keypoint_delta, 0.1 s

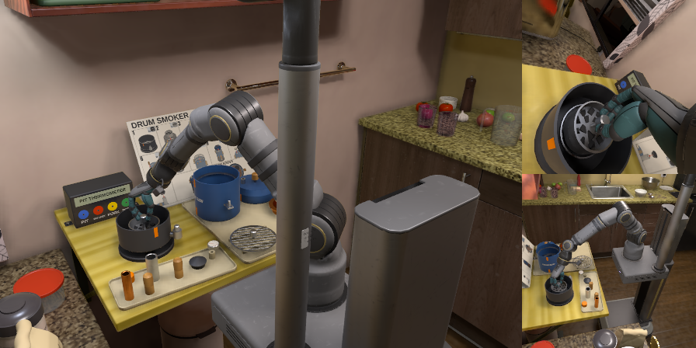R -326 620 1047, -1 100 -1, -95 -1 31, 14, tips 13 23 105, 20 50 106, 5 50 105. Base. Camera 718, 0 43 90, 100 0 0

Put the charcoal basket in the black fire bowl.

R500483498504501499496500502t500498500i500502500m500502500 B500500500
